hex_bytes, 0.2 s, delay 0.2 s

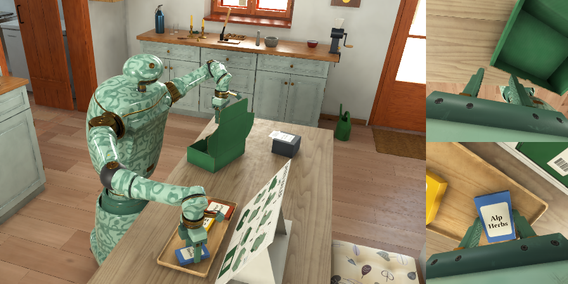R -31 869 866, 0 100 0, 43 0 -90, 59. L 64 746 1641, -2 100 1, -44 0 -90, 50. Base. Camera 893, 2 47 88, 100 -4 0

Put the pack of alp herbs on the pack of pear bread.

97267C76B7F88049CD8A48008008008008008008AB800800800
